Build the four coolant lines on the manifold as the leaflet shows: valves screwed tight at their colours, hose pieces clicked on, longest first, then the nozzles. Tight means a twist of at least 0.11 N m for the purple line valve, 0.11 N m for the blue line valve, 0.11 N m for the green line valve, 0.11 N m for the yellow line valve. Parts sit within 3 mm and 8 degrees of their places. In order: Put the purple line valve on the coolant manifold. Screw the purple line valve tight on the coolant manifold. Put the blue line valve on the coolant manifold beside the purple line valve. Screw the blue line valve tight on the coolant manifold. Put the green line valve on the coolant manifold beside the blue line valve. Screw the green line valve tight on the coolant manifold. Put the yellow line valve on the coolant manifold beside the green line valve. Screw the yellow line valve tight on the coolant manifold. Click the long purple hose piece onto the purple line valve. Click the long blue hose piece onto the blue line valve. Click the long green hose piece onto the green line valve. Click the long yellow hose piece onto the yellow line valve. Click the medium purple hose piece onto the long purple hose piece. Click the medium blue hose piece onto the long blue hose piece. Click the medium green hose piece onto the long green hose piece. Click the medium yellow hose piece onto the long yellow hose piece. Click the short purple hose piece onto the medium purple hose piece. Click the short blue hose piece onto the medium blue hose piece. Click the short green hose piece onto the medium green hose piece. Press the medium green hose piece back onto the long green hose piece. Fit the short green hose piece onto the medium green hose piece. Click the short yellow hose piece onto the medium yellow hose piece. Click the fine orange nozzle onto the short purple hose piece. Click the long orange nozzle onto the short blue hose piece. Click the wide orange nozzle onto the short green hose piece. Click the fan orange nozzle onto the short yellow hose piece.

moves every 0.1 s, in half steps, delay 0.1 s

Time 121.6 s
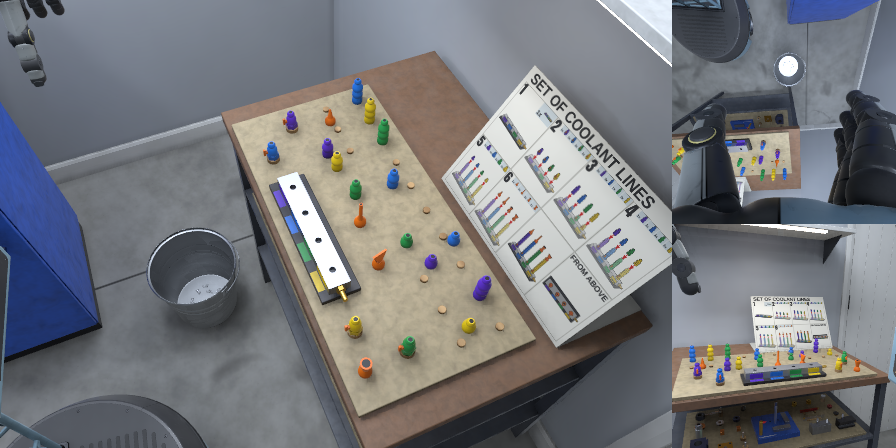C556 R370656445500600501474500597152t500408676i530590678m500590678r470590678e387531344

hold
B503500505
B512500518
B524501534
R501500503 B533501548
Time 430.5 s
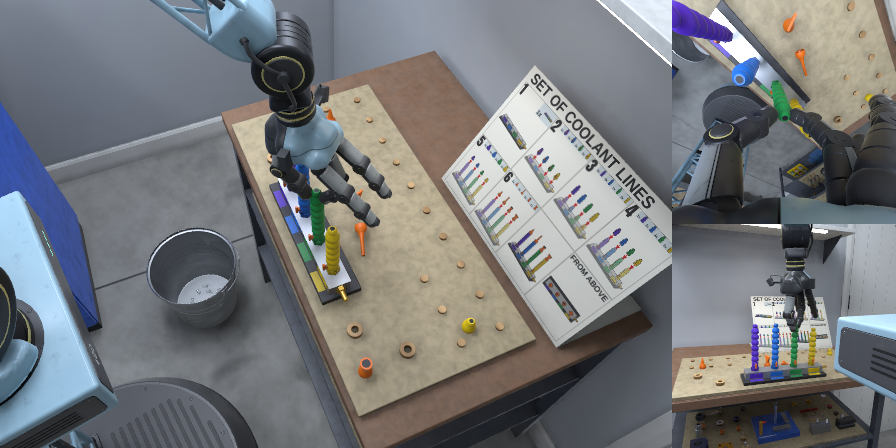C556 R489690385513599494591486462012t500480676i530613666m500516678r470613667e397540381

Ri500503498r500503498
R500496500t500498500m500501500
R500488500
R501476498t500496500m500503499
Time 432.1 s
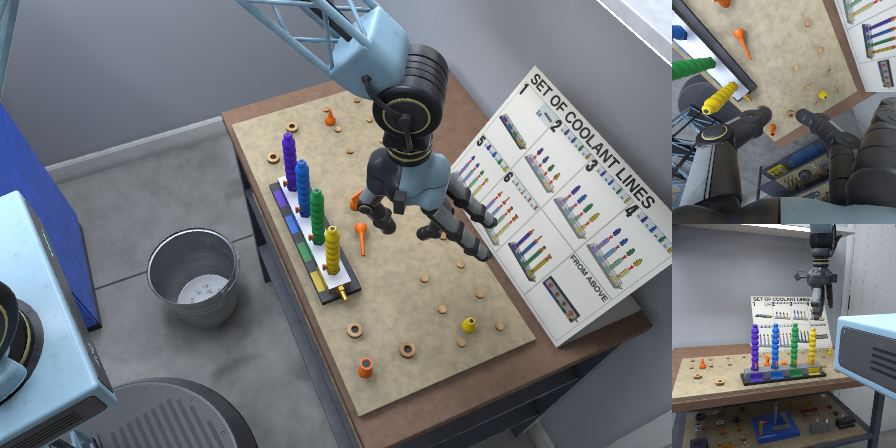C556 R527686362508600497596491473032t500471676i530623659m500527678r470621660e427547379

R582562449502492501500
R581572451503492500500r500503497e599558486
R576578454503494500500
R566580461501494498500
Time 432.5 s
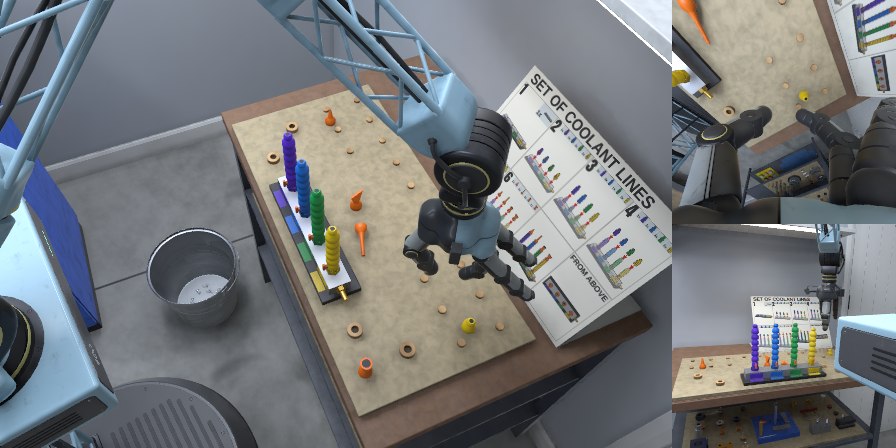C556 R545701351506600498598494479032t500471676i530622659m500527678r470620661e449558377

R554576468501496498500r500503497
R539570477501496498500
R526562485501498498500r500503497
R515548493r500507494
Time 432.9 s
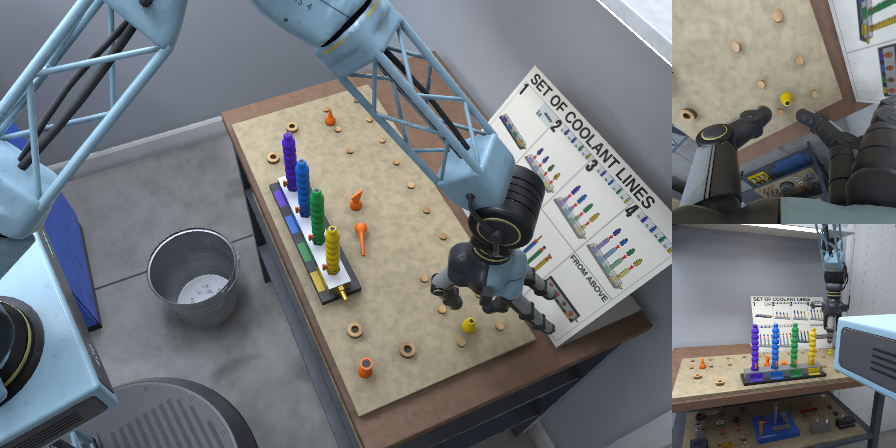C556 R555717345505600499598495483032t500471676i530622659m500527678r470618663e466571373

R507534498r500507494
R500522500r500507493e508514503
Rr500503497e501506506
hold
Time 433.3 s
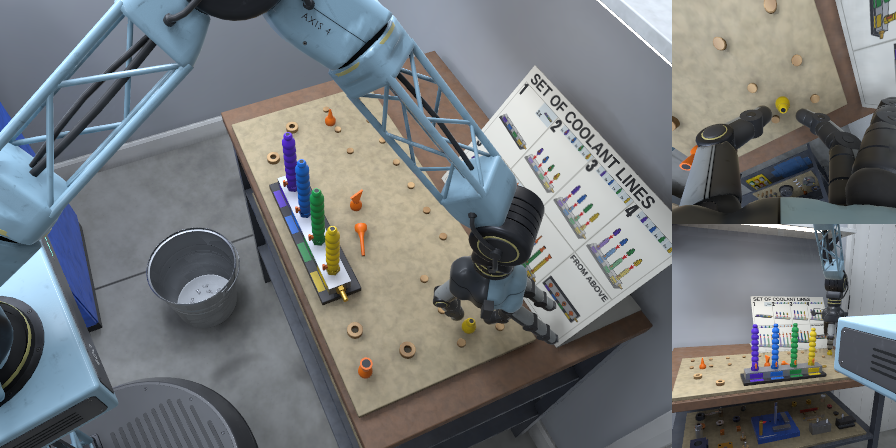C556 R557724344505600499598495483032t500471676i530622659m500527678r470624658e471577372

R500498500
hold
R500504500
R500510497
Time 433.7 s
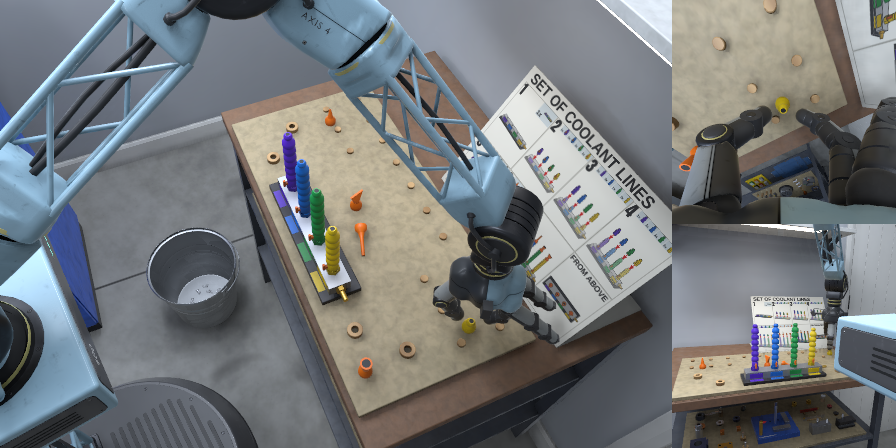C556 R557724344506600499598494482032t500471676i530622659m500527678r470625656e471577373

R500520497
R501530498
R500530500
R498524499
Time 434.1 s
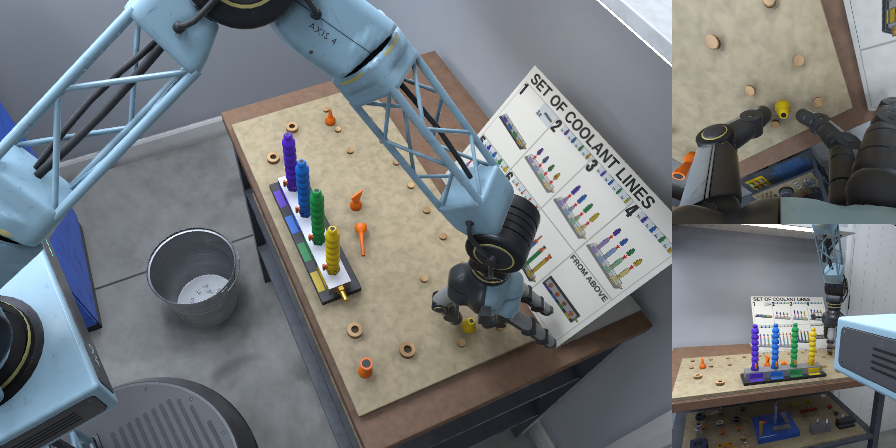C556 R557729344506600499598494482032t500471676i530622659m500527678r470625656e473579372

R498512499
R500504500
hold
hold
hold
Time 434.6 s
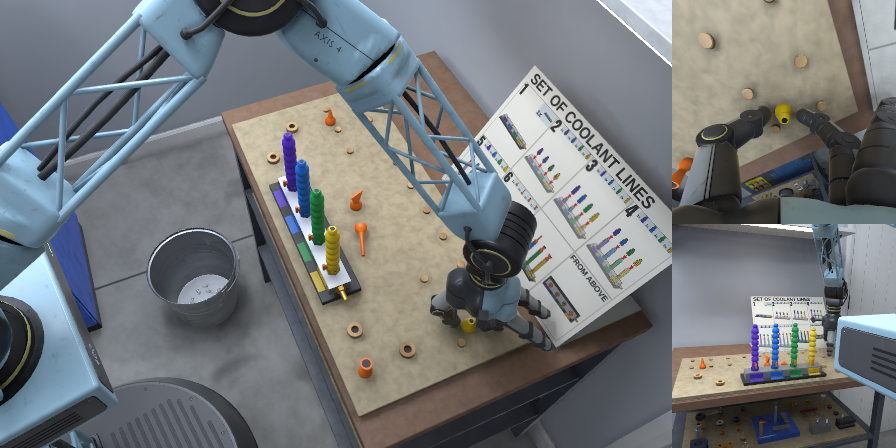C556 R557732344506600499598494482032t500471676i530622659m500527678r470625656e474581372

Rt500505500i500502498m500496500
Rt500508500m500493500
Rt500511500m500490500
Rt500506500m500495500
Rt500506500m500494500
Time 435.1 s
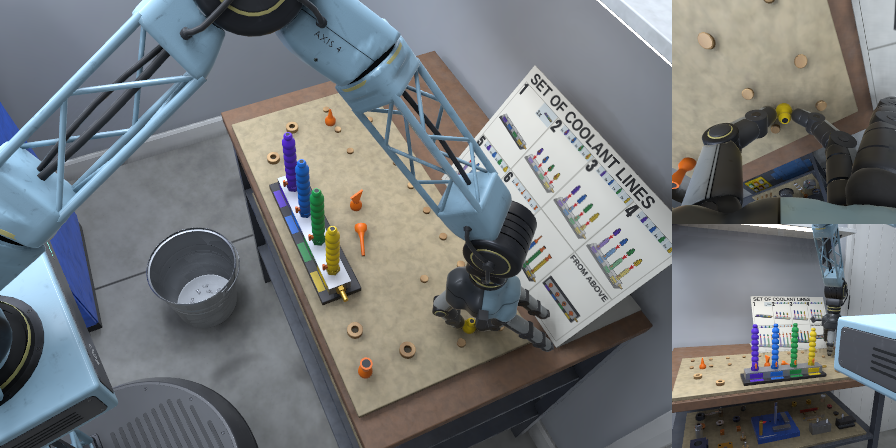C556 R557732344506600499598494482017t500479677i530621660m500520679r470625656e474581372

Rt500505498i500502498m500492497r500497502
R500494500i500501499m500491496r500495504
R500484500t500507497i500500499m500489496r500495505
R497464500i500500499m500492498
R493444500t500507498i500501499m500492498r500495504e474468505
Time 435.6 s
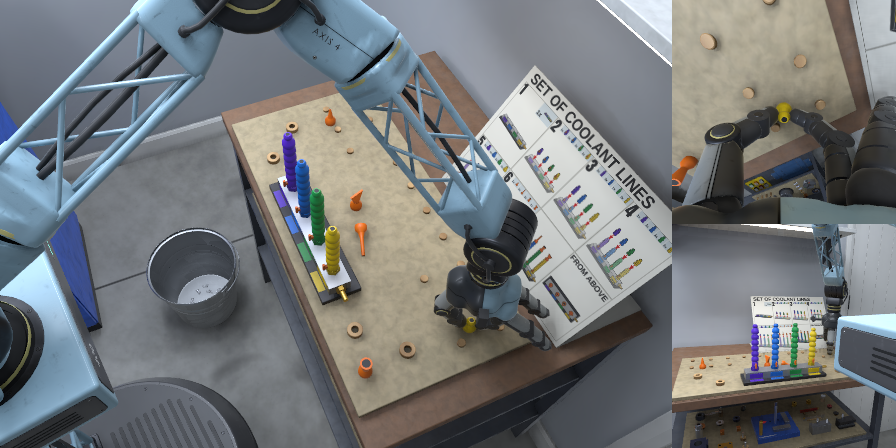C556 R557730344506600499598494482012t500481676i530619662m500517677r470621660e474580372

R481424506t500508498i500502498m500490497r500498501e458454506
R468410516500498500500t500508497i500502498m500489496e441438506
R450402520t500509497i500502498m500487495r500503498e428428507
R437404525t500509496i500502498m500486494r500503497e417426508
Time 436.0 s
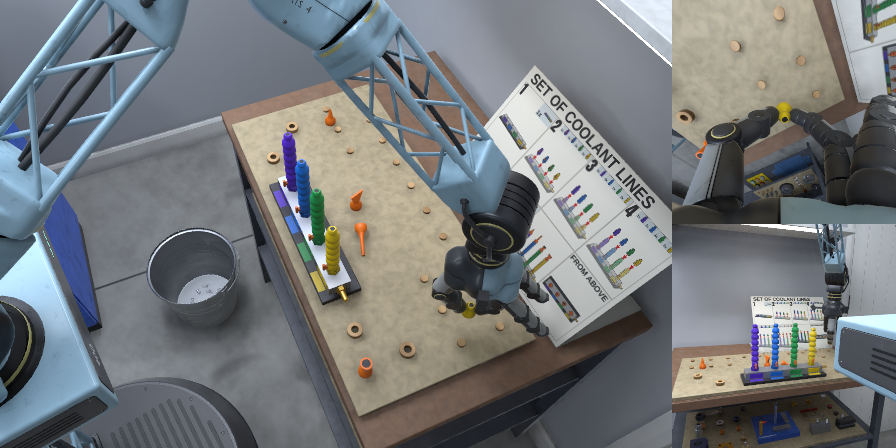C556 R553715345506600499598494483011t500482676i530615665m500517678r470614666e465569373

R423414533499498502500t500510496i500503498m500485494r500502498e410428508
R414422536t500511496i500502498m500484494r500501499e405432504
R407428538499498504500i500502498m500483493r500502499e401436499
R404436539499498504500t500512495i500500499m500482493r500502498e399440495
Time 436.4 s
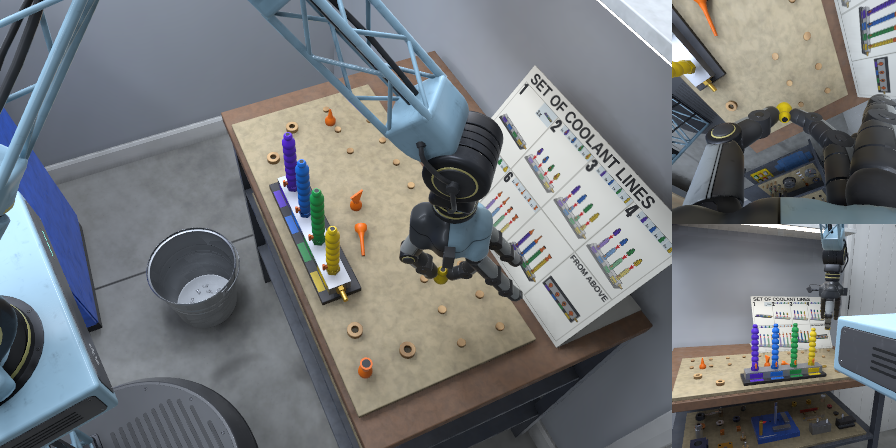C556 R537695352507600500598493484011t500482676i530613667m500517678r470611668e445552374

R403444540t500513495i500502499m500481492r500501499e400446494
R403452540499498502500i500503498m500480491r500498501e403450490
R407462538t500514494i500503498m500479491r500494504e409458485
R414470536498498503500i500501499m500478490r500493504e420466483
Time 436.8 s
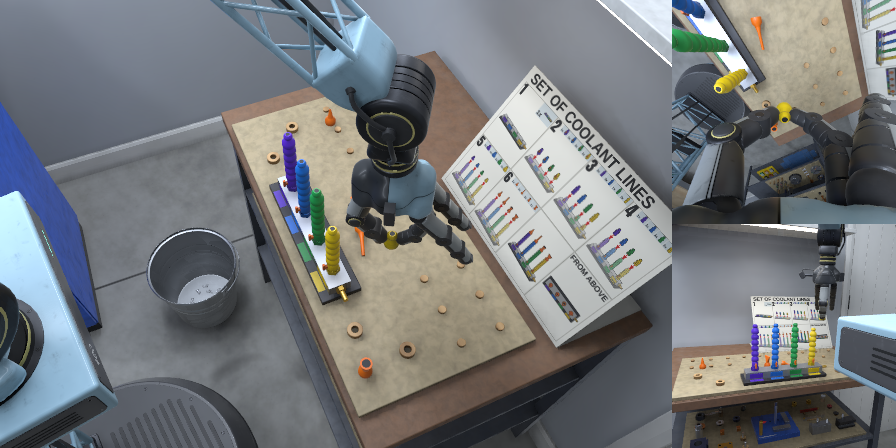C556 R516682361507600500599493485010t500483676i530610669m500516678r470612667e422539371

R425480531t500516494i500499500m500477490r500493504e435474484
R438488527500498503500t500516493i500499501m500476489r500494503e449482488
R456496520i500501499r500493504e466490492
R472504511499498502500e484496498
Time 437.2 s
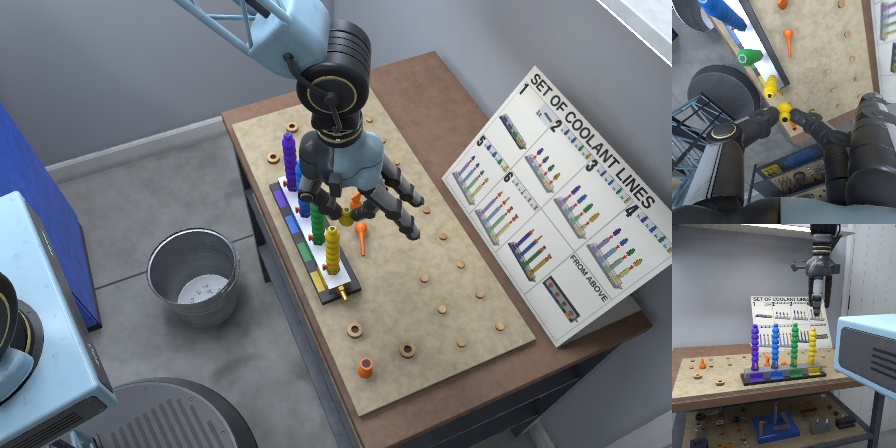C556 R500677367506600500599494486010t500483676i530606672m500516678r470604672e407533367

R485508507i500502498r500494503
Rr500497501
Rr500498501
Rr500498501
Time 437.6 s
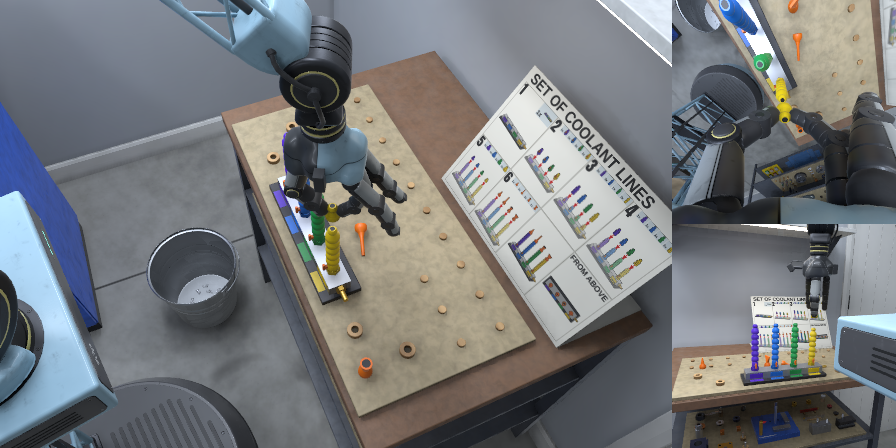C556 R496678369506600499599494487010t500483676i530602674m500516678r470597676e405532367

hold
R500504500
R500510500
R500520500
R500530500
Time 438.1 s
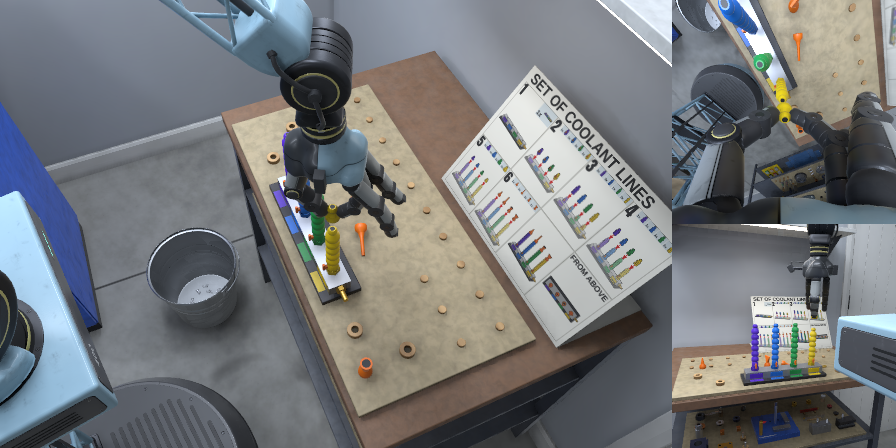C556 R496679369506600499599494487010t500483676i530602674m500516678r470595676e405533368

R500536500
R500532500
R501526498
R500520500
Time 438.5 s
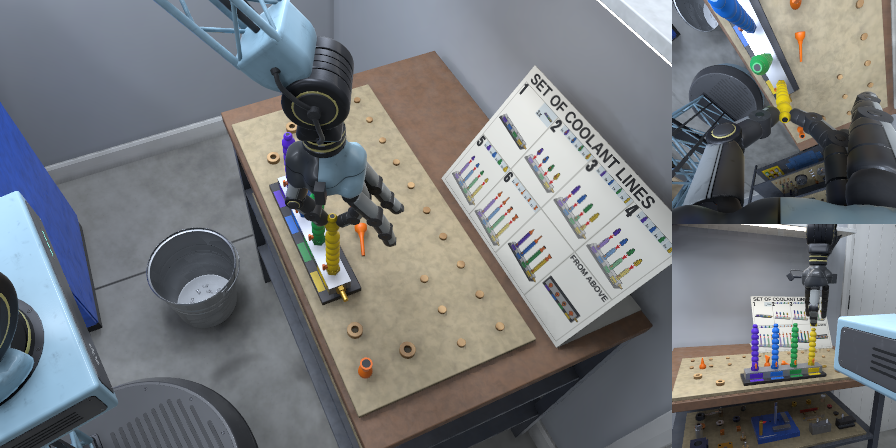C556 R496686369505600499599494487010t500483676i530602674m500516678r470595676e410535371

R500516500
R500516500
R500516500
R500518500
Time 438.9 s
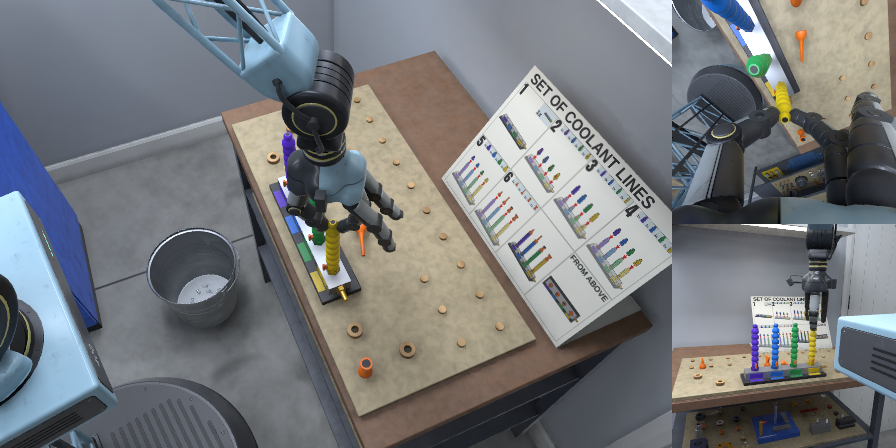C556 R496690369506600499599494487009t500483675i530602674m500516677r470595676e412537372

R500520500t500516493m500474488
R500520500t500513495i500507495m500480492r500502499
R500516500t500509497i500510494m500485495r500506497
R501510498t500505499i500512492m500491498r500510495
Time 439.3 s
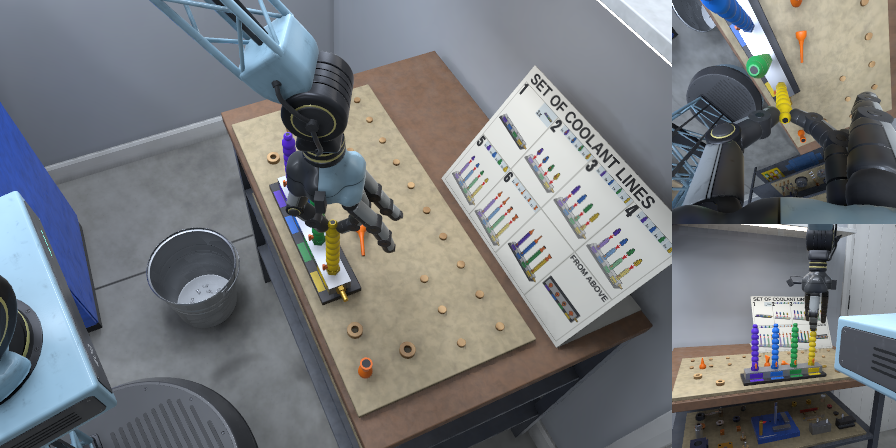C556 R496690369506600499599494487009t500483675i530602674m500517677r470595676e412537372

R501502498t500504499i500513491m500492498r500513493
R500494500i500511492r500512493e493500502
R500492500r500509494e490500503
R500492500
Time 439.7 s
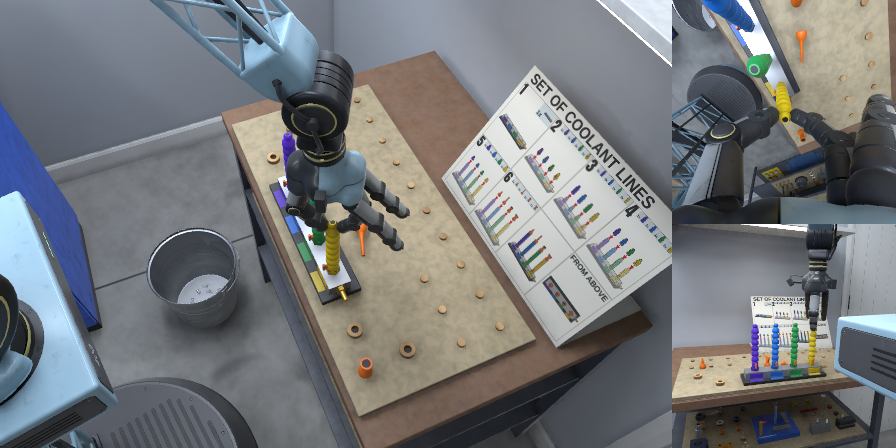C556 R496690369506600499599494487011t500482676i530614666m500517678r470609669e412537372

Rt500507497i500502498m500489496
hold
Rt500509497m500487495r500499501
Rt500509497i500501499m500486495r500498502
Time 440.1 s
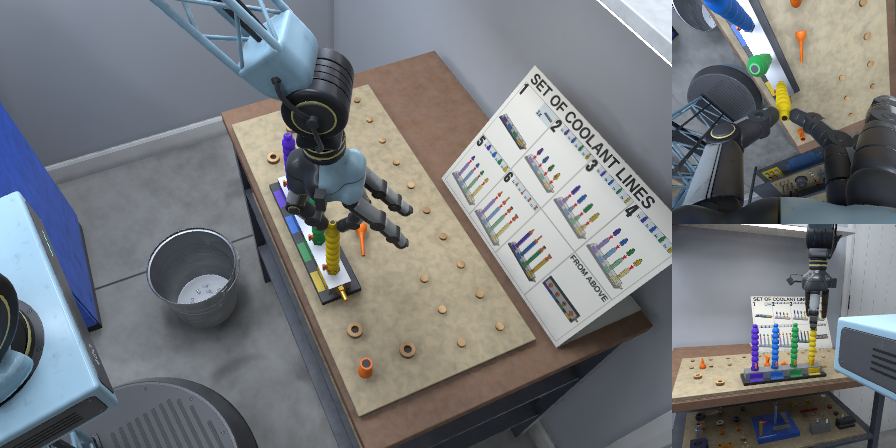C556 R496689369506600499599494487011t500482676i530616665m500517678r470614666e411537372

Rt500510496m500486494r500497502
Rt500510496i500502499m500485494r500499501
R500496500t500511496i500502499m500484493
Ri500501499m500483493r500499501
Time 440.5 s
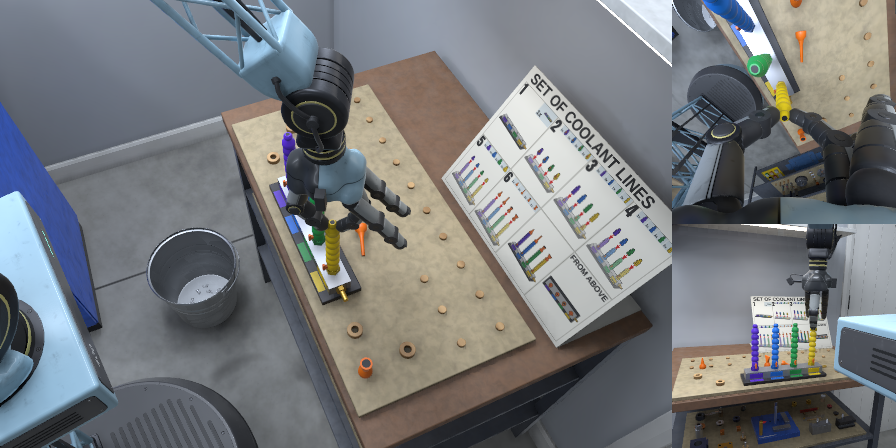C556 R496689369506600499599494487008t500483675i530614666m500515678r470612667e411537372

Rt500512495i500498501m500482492r500500499
Rt500513495i500498501m500481492r500499500
Ri500499501m500480491r500499500
Ri500501499m500482492r500501500
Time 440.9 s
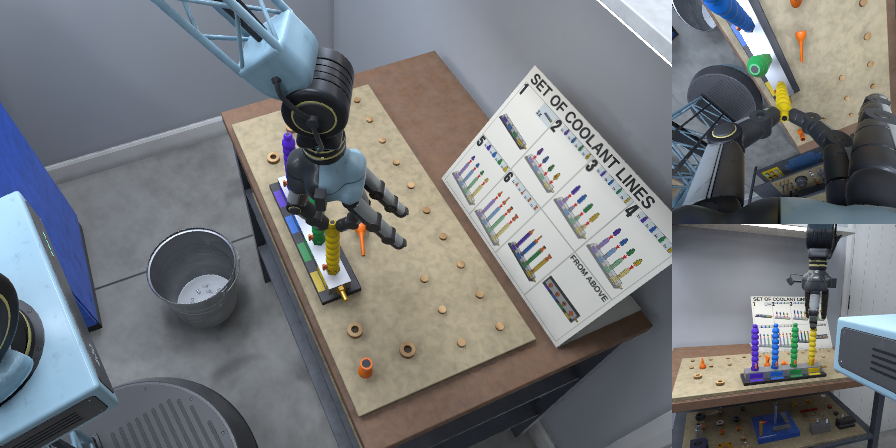C556 R496689369506600499599494487007t500484675i530609670m500514678r470609670e411537372

Rt500510496m500484493r500504498
Rt500504498i500501500m500493497r500502499
Rt500499500i500502499m500501500r500499501
hold
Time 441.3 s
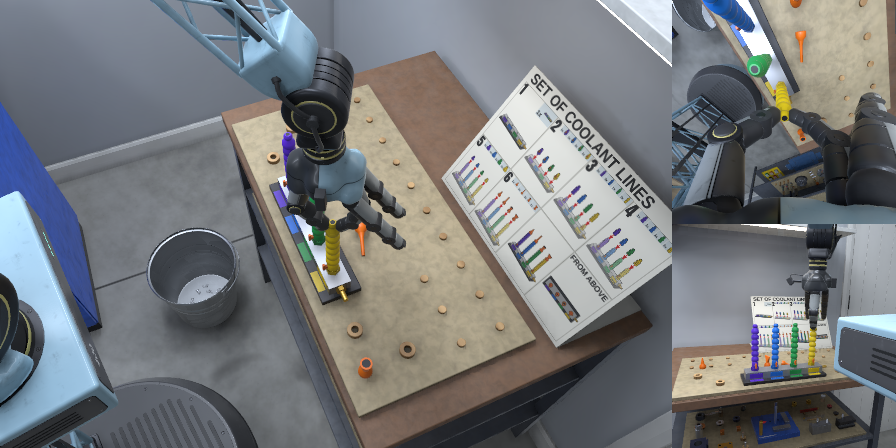C556 R496689369506600499599494487007t500484676i530606672m500515678r470609669e411537372

hold
R500490500t500500499m500499499
R500480500t500498499i500501499m500501499r500502499
R498470516500498500500t500494499i500504497m500504499r500506496
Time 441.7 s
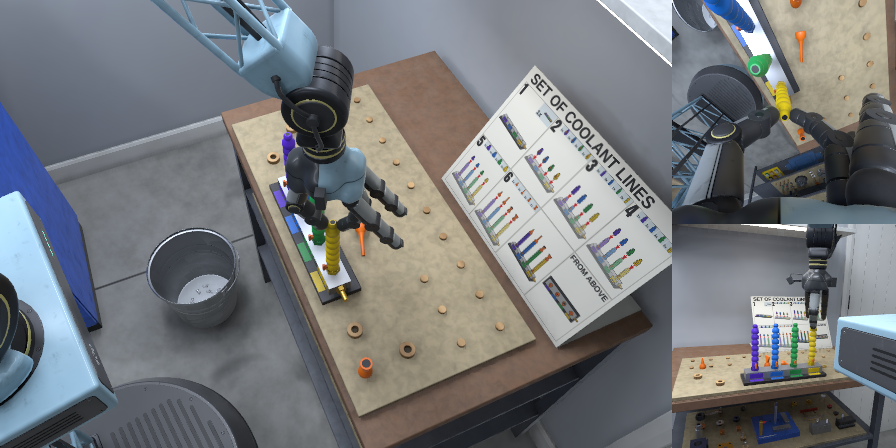C556 R496687370506600499599494487013t500481676i530608670m500518678r470605672e410535371

R498464540500494500500t500490500i500510493m500509500r500512491
R498470570500490500500i500512491r500512491
R497482595499488502500i500511491r500510492e476514532
R500496612499486502500i500507494r500509493e483526547
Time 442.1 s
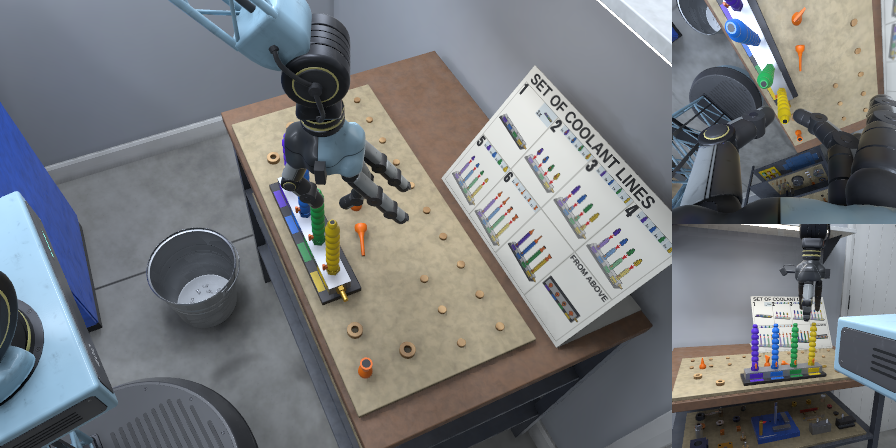C556 R496681378506600500599494491027t500474675i530616664m500524678r470614666e405535371

R499508619500484500500i500505496r500505496e490532550
R497516619501484498500r500505495e495536551
R498522618503484500500e499540552
R498528618502484501500i500501499r500504497
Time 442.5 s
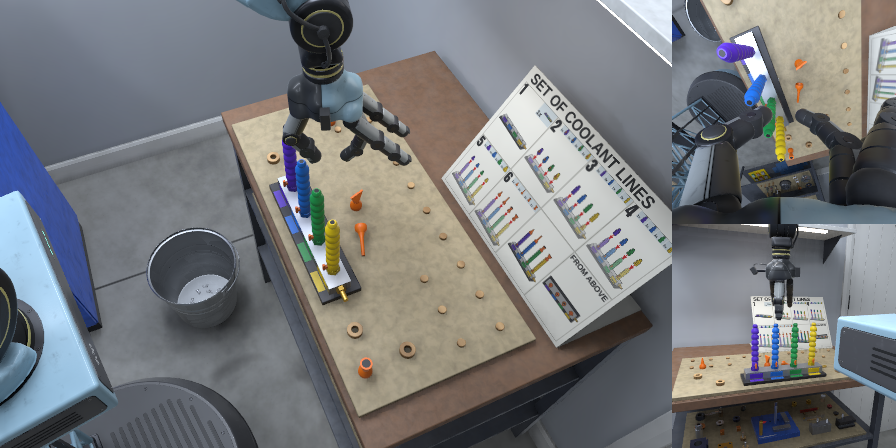C556 R496682403506600499600494502031t500472676i530624658m500526678r470622660e402542382

R499532616502486501500r500503497
R497536615503486500500r500504496
R499540613504486498500
R500544612503486500500e508560553
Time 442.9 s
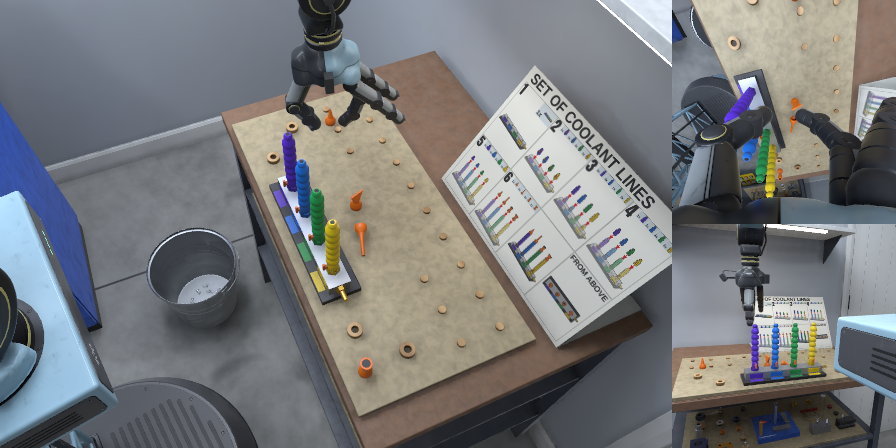C556 R495689429505600500599495514031t500472676i530623659m500526678r470623658e403552394

R499548609503486500500e510566554
R499554606503486500500
R498560600503486500500
R500564587503488500500
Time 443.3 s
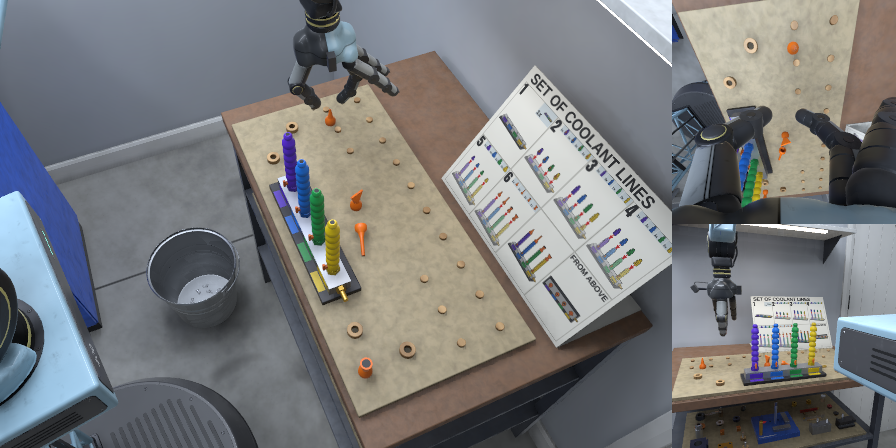C556 R495701456505600500597495525031t500472676i530623659m500526678r470625657e407571409

R500564574503490500500
R500558554504492498500
R501552536e507546525
R501544518503498500500e504534518
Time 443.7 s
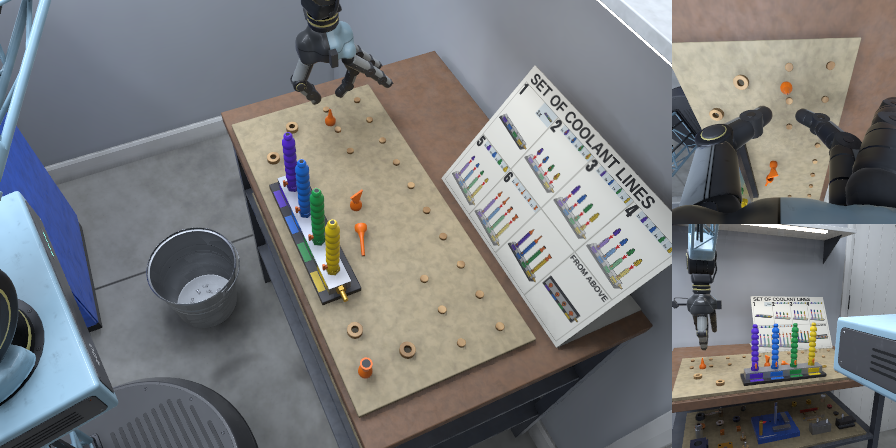C556 R495713470505600501595495532031t500472676i530623659m500526678r470625657e410581414

R501534508e507522510
R503518502e506508502
hold
hold
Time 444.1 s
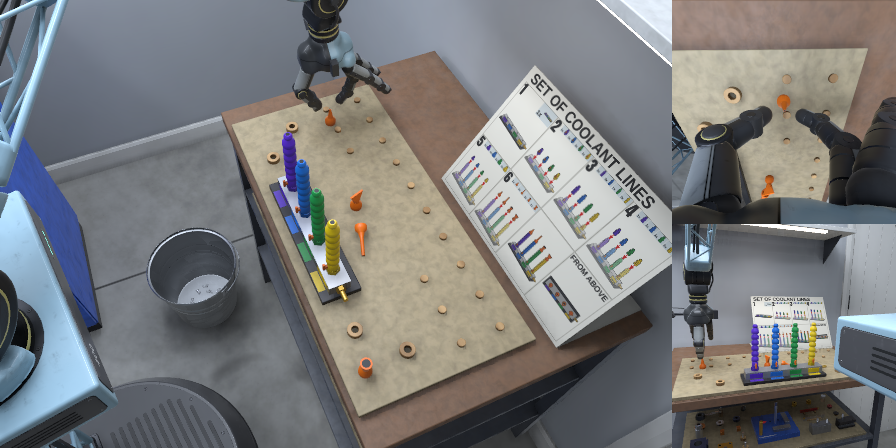C556 R495721472505600502594495533031t500472676i530623659m500526678r470625657e411587417

hold
R504510498
R505522496
R505538496
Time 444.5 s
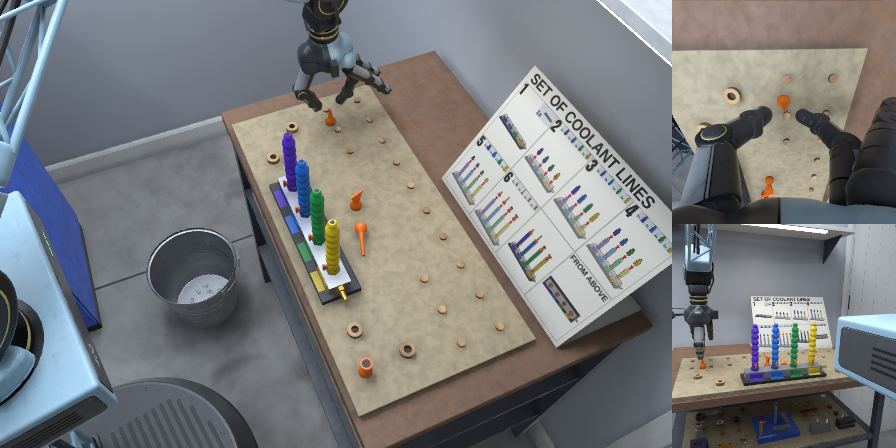C556 R495722472505600502594495533031t500472676i530623659m500526678r470625657e411587417

R502546497
R501542498
R500528500
R500512500
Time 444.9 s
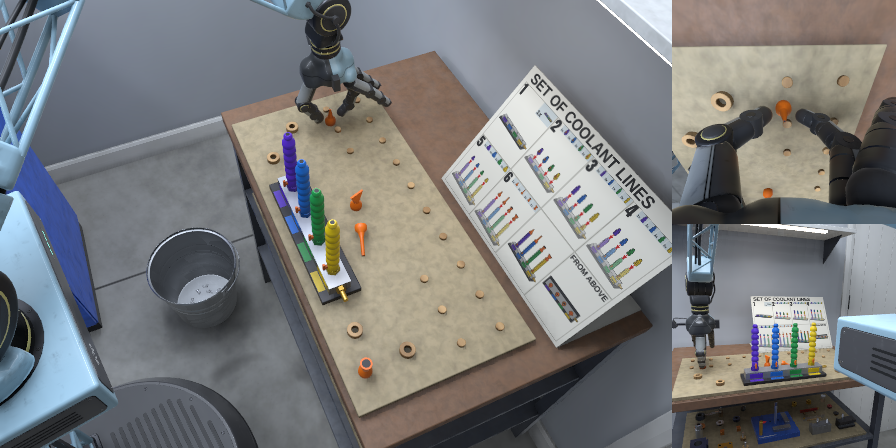C556 R496731472505600502594495533031t500472676i530623659m500526678r470625657e414592419

hold
hold
Rt500501500m500499500
Rt500504500m500496500
hold
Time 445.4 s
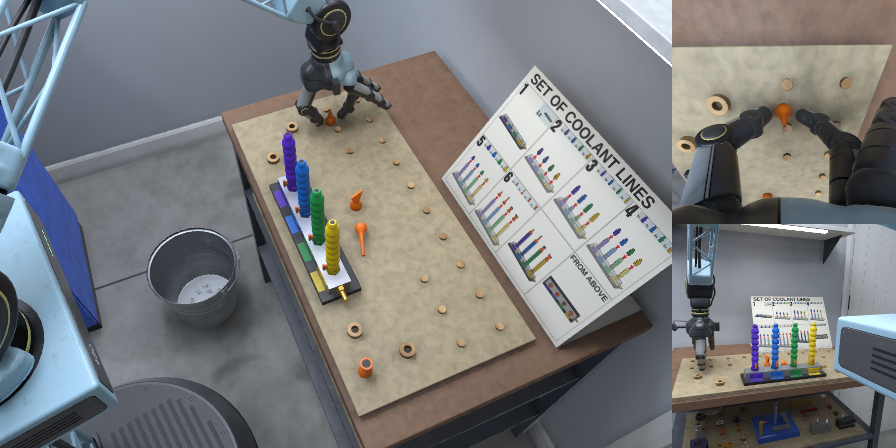C556 R496732472505600502594495533030t500472676i530623659m500526678r470625657e414593419

Rt500504500m500496500
Rt500504500m500496500
Rt500504500m500496500
Rt500504500m500496500
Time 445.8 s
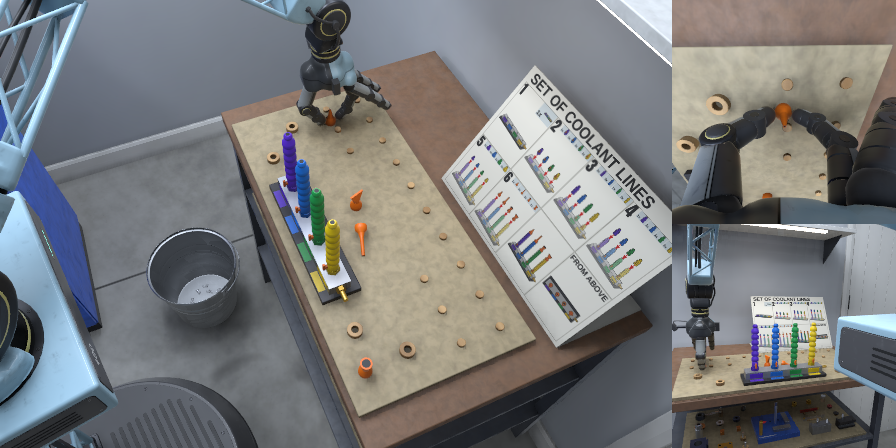C556 R496732472505600502594495533020t500477676i530623659m500521678r470625657e414593419

Rt500504500m500496500
Rt500504499m500494498r500499501
Ri500499500m500493497r500497503
R501498498t500505498i500499501m500492497r500495504
R501488498i500499501r500495504
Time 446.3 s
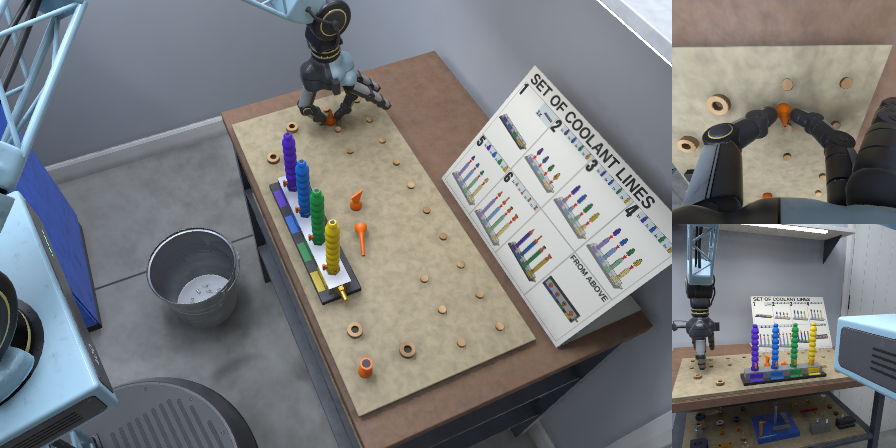C556 R496732472505600502594495533015t500479676i530622659m500518678r470624658e414593419

R500476497r500496503
R498456496r500498502
R498436493e479462487
R495416484
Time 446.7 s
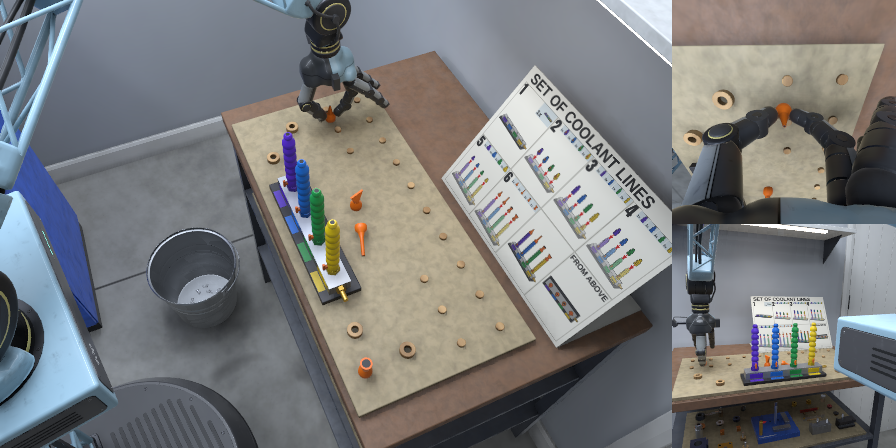C556 R496727471505600502594495533015t500479676i530621661m500518678r470619662e413589418

R489404472
R484398454
R481400441498498499500
R477406431e462416447
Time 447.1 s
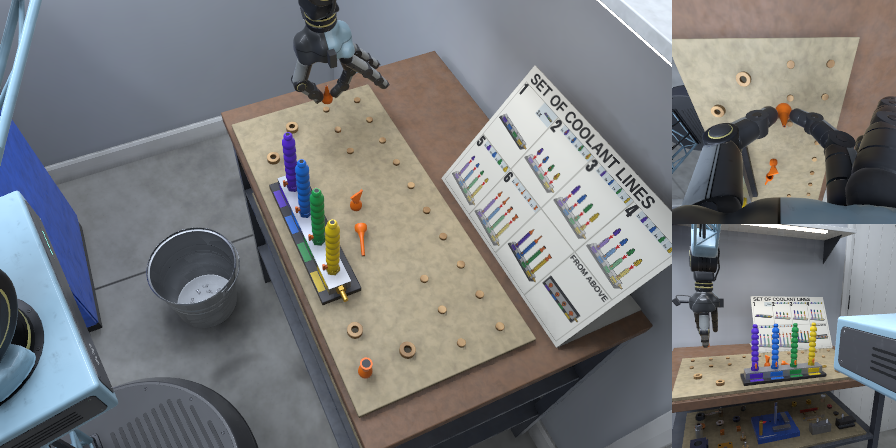C556 R493707465505600503594494533015t500480676i530621660m500518678r470618663e408574411

R474414424499498502500e462420444
R470422416
R469428410
R469436407497498500500
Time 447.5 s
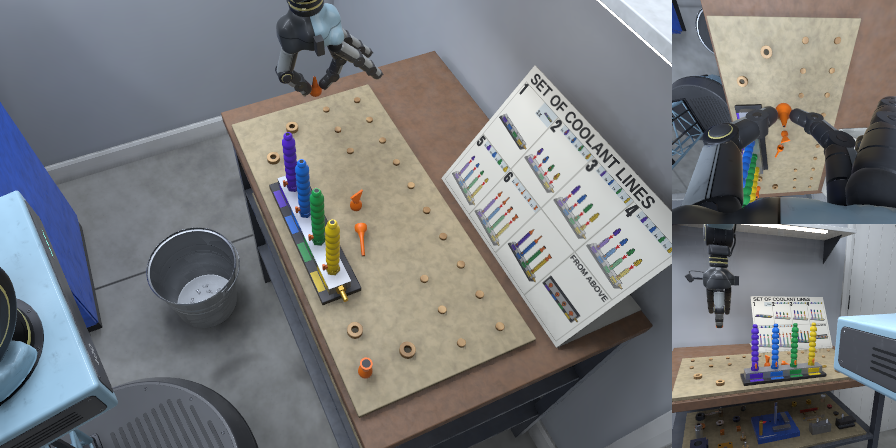C556 R488688449506600504594493534015t500480676i530621660m500518678r470618663e399555398

R468446409
R470458416496498502500
R476468425e478458446
R479480437e481470459
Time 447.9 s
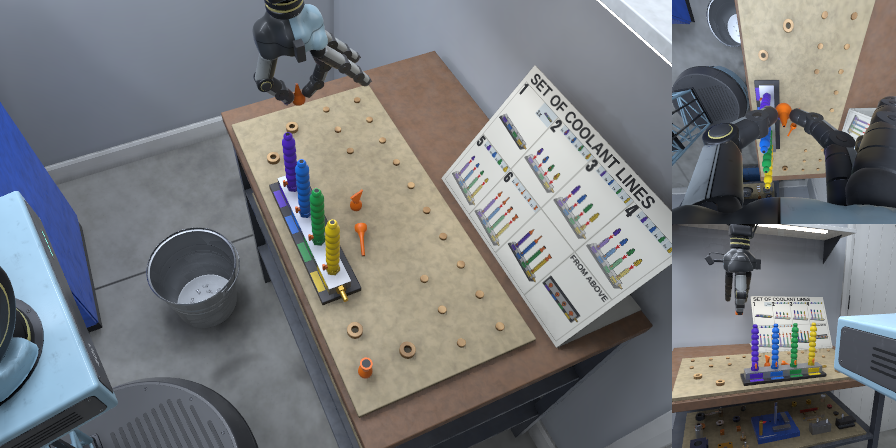C556 R481676430506600503593493535015t500480676i530621660m500518678r470618663e394540381

R482490450e488478466
R488498466e494488481
R495504479
R499506492
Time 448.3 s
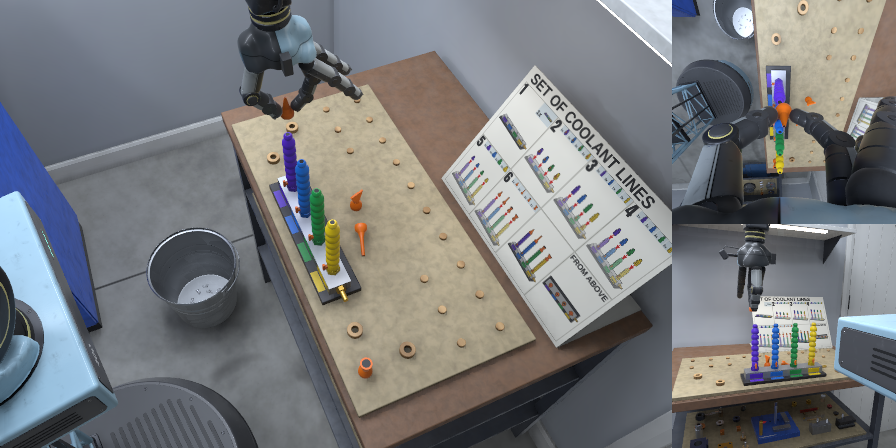C556 R477673419505600503593494535015t500480676i530621660m500518678r470618663e391534373

hold
hold
hold
R500506500
